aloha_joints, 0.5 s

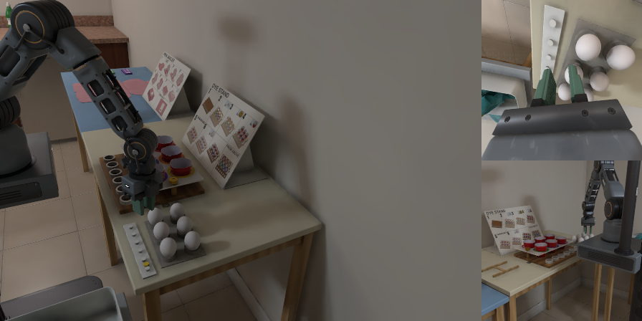R joints 38 37 112 -6 33 33, 381 -262 108, -6 -2 -100, 92 40 -6, 24. Torso joints 595. Base. Camera 220 -1051 705, 44 75 -49, 88 -48 6
[0.661, 0.648, 1.959, -0.098, 0.568, 0.583, 0.25, 0.595, 0.000, 0.000, 0.000]

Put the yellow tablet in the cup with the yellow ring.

[0.892, 0.857, 1.726, -0.019, 0.559, 0.634, 0.25, 0.595, 0.000, 0.000, 0.000]
